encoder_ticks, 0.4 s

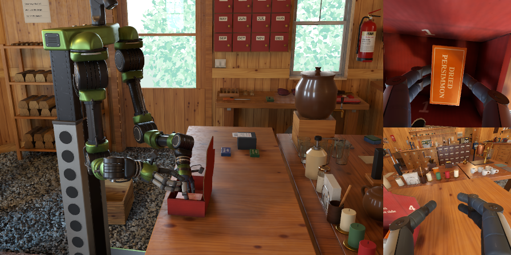R joints 55 -6 120 80 -103 34, 477 -416 1050, 95 2 -32, 2 -100 -1, 40, tips 0 -29 145, 12 28 147, -12 28 146. L joints -44 16 88 23 -70 130, 466 -182 869, 16 1 -99, 2 -100 0, 53, tips 0 35 145, 12 -35 147, -12 -35 146. Torso joints 654. Base. Camera 772 -1631 1650, -19 93 -30, 98 19 -1
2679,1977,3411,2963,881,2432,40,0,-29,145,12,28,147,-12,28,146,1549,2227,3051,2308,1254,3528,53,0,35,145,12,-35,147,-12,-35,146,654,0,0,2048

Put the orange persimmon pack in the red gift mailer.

2679,1977,3411,2963,881,2432,40,0,-29,145,12,28,147,-12,28,146,1549,2220,3007,2316,1304,3504,38,0,31,145,12,-32,146,-12,-31,146,654,0,0,2048
